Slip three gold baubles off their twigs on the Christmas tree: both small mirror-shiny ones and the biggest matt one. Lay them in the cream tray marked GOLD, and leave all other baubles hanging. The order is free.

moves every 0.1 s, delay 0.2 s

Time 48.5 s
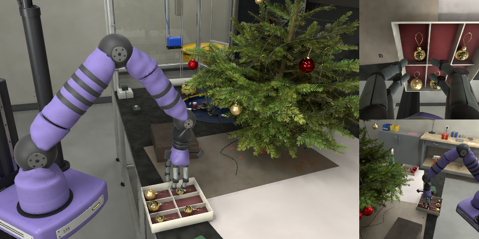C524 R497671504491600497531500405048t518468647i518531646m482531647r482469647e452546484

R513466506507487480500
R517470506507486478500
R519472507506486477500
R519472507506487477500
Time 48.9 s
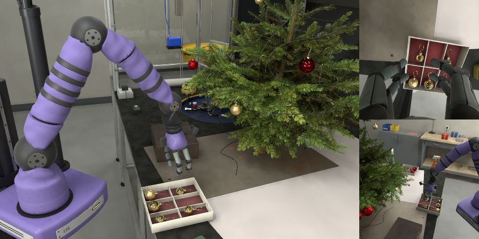C524 R502657506515599506546498411048t518468647i518532646m482532647r482468647e440537479

R518473507506487477500
R518473506505487476500
R518473507504488475500
R519473508504488475500
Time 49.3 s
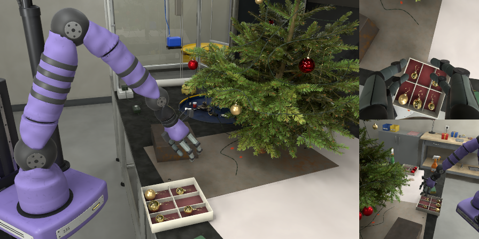C524 R512643510549584523562484423048t518467647i518532646m482532647r482468647e428531471

R519473508504489475500
R519473509504493474500
R519473512503498473500
R518475513501504473500
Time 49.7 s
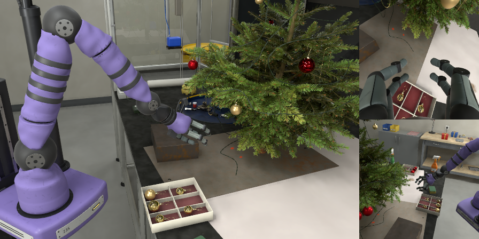C524 R520632513570562535564466431048t518467647i518532646m482532647r482468647e426530470

R517478513499510474500
R514481513497514477500
R511485513496515481500
R507490510497512487500
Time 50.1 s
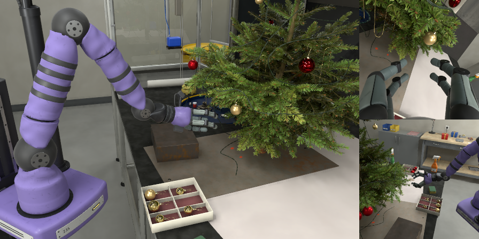C524 R529619520593527526537443427048t518467647i518532646m482532647r482468647e429533482

R504494506498508491500
R502497503499504495500
hold
hold
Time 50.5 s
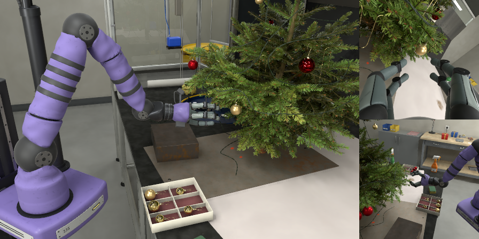C524 R531615522598514513519436425048t518467647i518532646m482532647r482468647e431536489

hold
R511500502500500496500
R522500504501500493500
R529501505501500492500
R529500504501500492500
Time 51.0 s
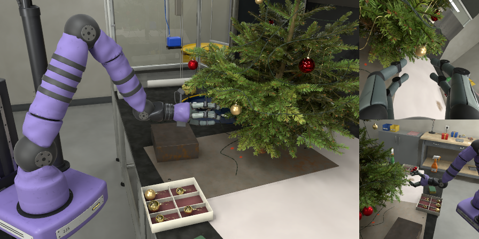C524 R533615523599511512517436425048t518467647i518532646m482532647r482468647e433538491

R526500503501500494500
R522500503
R518499502
R515499502
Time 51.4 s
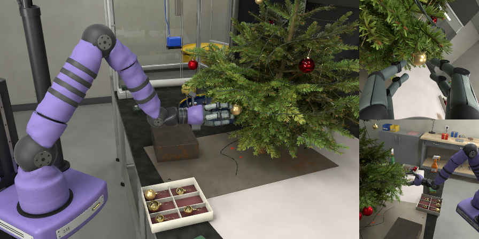C524 R546615525599501512510436424048t518467647i518532646m482532647r482468647e443545496

R508500502
R502500500
hold
hold
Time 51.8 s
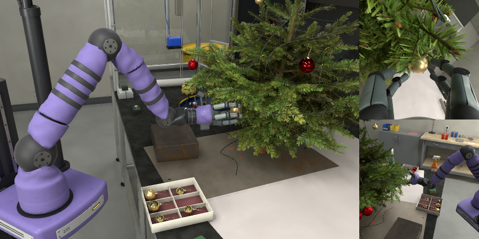C524 R552615525599500512510436424048t518467647i518532646m482532647r482468647e446548497

hold
hold
hold
hold
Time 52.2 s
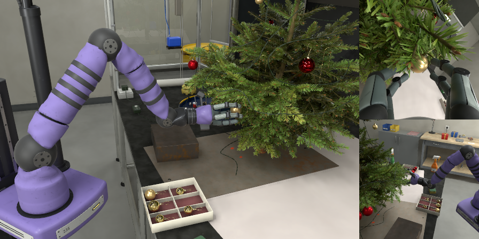C524 R552615525599500512510436424048t518467647i518532646m482532647r482468647e446548497

R500501500t500502500i500498500m500498500r500502500
R499502500t500508500i500493500m500492500r500508500
Rt500503500i500499500m500498500r500502500
Rt500505499i500493499m500492499r500507499
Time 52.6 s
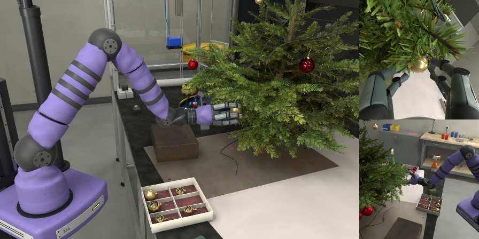C524 R552616525599500512510436424047t518468647i518531646m482531647r482469647e446548497

Rt500502500i500498500m500498500r500502500
Rt500505500i500496500m500495500r500505500
Rt500499500i500501500m500496500r500504500
Rt500502499i500495499m500496499
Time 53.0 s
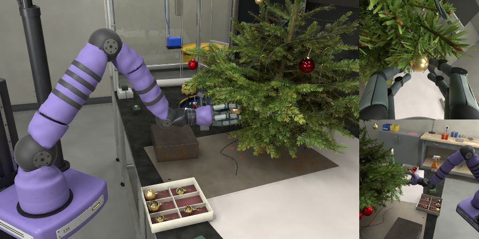C524 R552616525599500512510436424038t518473646i518527646m482525646r482474646e446548497

R500499499t500505498i500490498m500492498r500507498
R497494496t500510497i500486496m500489496r500511496
R493490492
R488492487500499500500t500511498i500486497m500493498r500507498
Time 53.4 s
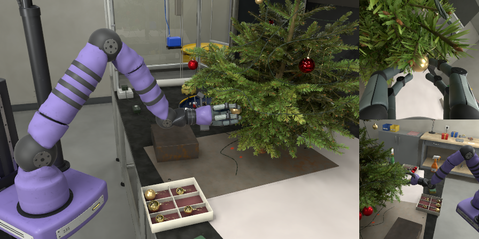C524 R552616525599500512510436424036t518474646i518526646m482521646r482479646e446548497

R484496483
R483498481500498500500
R482498481t500510497i500486496
R479497477500498502500
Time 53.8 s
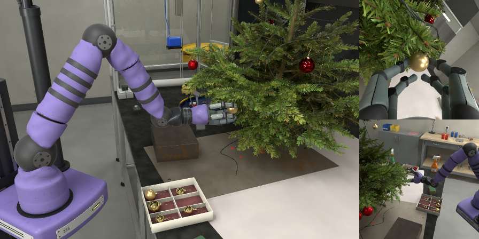C524 R546613519599500514511436424035t518475647i518526647m482511643r482489643e442542491

R475495474499497505500
R469494468499496508500
R465496465499495512500
R467506471499497518500
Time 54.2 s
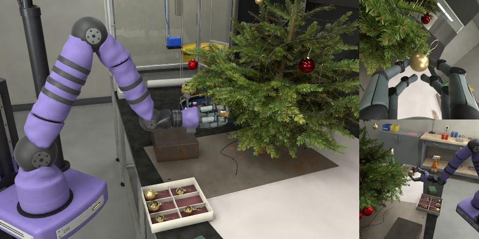C524 R538612510598504517516436425035t518475647i518526647m482510643r482489643e437537485

R472518480499499523500
R479526488499500525500
R483528492499501526500
R484528494499502526500
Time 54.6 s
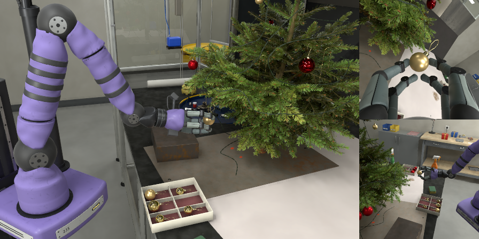C524 R522617497592533521538443427035t518475647i518526647m482510643r482489643e419527469

R484529494499503526500
R485529494498503526500
R485529494498503526500
R485530495498504525500
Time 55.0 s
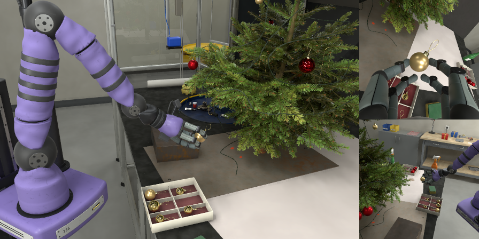C524 R514631494573566518554460426035t518475647i518526647m482510643r482489643e417527467

R485530494497504525500
R485530495496504525500e523509516
R486531494496505525500
R489534494495505524500
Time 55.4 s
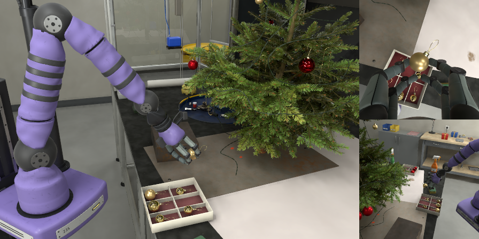C524 R507645492544589512562480424035t518475647i518526647m482510643r482489643e424529473

R492536497495504523500
R498538499495504521500
R503538500496503517500
R505531501497502512500
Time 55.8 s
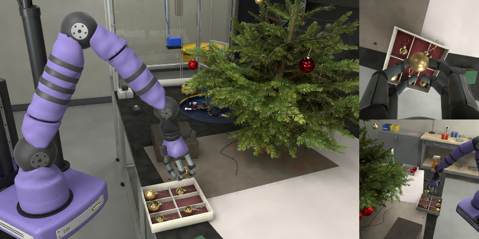C524 R502658489514599504561494421035t518475647i518526647m482510643r482489643e436536479

R505521501498501508500
R503510501
hold
hold
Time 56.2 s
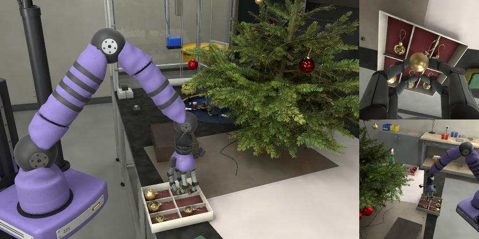C524 R503672490493600498558503419035t518475647i518526647m482510643r482489643e453548486

hold
R500500500
hold
R500501500
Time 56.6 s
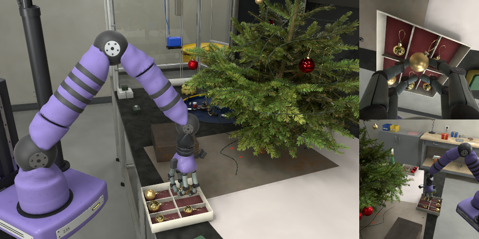C524 R503673490493600498558502419035t518475647i518526647m482510643r482489643e453548486

R500508500
R499515500
R499517501
R499514501
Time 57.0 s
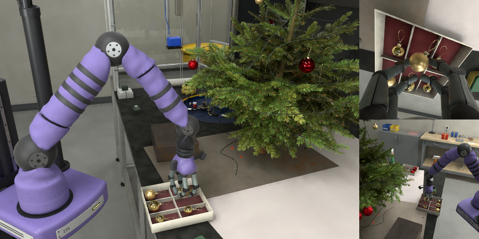C524 R503675490493600498558502419035t518475647i518526647m482510643r482489643e453548486

R500508500
hold
hold
hold
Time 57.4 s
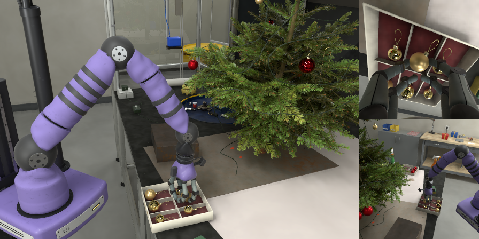C524 R503680490493600498558502419035t518475647i518526647m482510643r482489643e457552487

R500501500t500505499i500492498
Rt500501500i500499500
Rt500499500i500501500m500501500r500499500
R500500500t500498500i500502500m500502500r500498500
Ri500502499m500503500r500497500
Rt500497500i500502500m500504501r500496501
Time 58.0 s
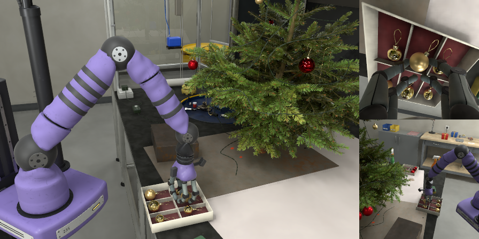C524 R503680490493600498558502419038t518474647i518527647m482510643r482489643e457552487

Rt500493500i500507500m500515502r500485502
Rt500495500i500505500m500517503r500484503
Ri500503500m500516503r500485503
Rr500491502
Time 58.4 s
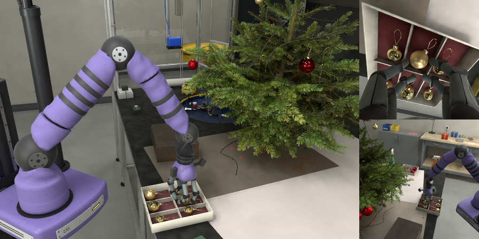C524 R503681490493600498558502419044t518470647i518530647m482515644r482484644e457552487

R500498500i500499500m500505501
R499489500
R498479500
R495470499500501499500m500501500r500499500
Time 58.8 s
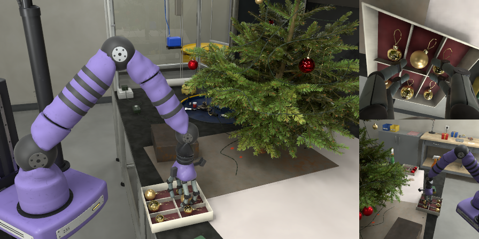C524 R503680490493600498558502419050t518467647i518533647m482531646r482469646e456551487

R494464498500501498500
R489459497501500495500
R485457496502500493500
R484459495502500493500
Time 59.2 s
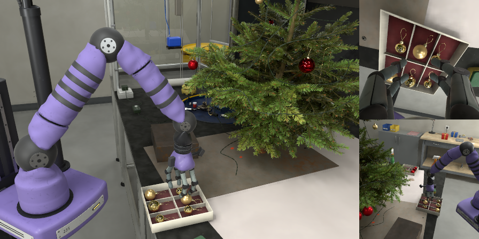C524 R502668489495600498558501418049t518467647i518533647m482532647r482468646e448544485

R485464496502500493500
R489473497502500494500
R492482498501500496500
R496492499
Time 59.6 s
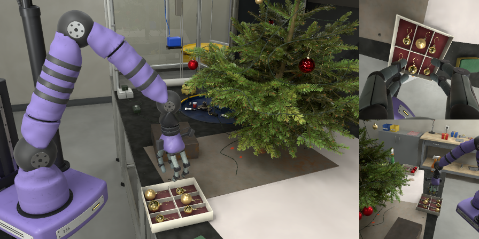C524 R495649488508600502558497418049t518467647i518533647m482532647r482468646e427531475

hold
R500500500
hold
hold
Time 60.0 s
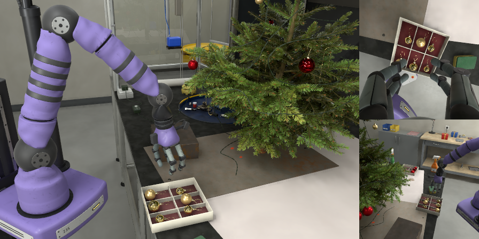C524 R493646487510599503558496418049t518467647i518533647m482532647r482468646e424530473

hold
hold
hold
hold
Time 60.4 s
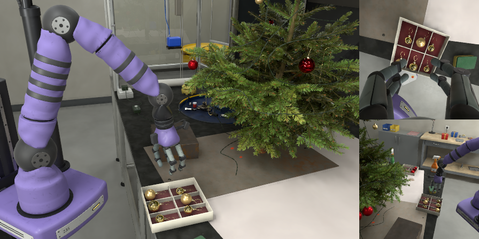C524 R493646487510599503558496418049t518467647i518533647m482532647r482468646e424530474

hold
hold
hold
hold
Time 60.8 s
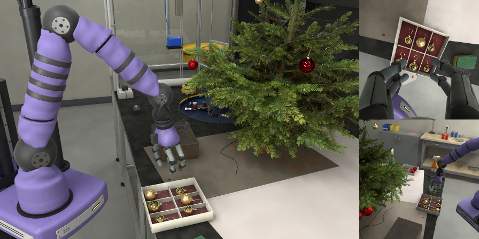C524 R493646487510599503558496418049t518467647i518533647m482532647r482468646e424530474

done
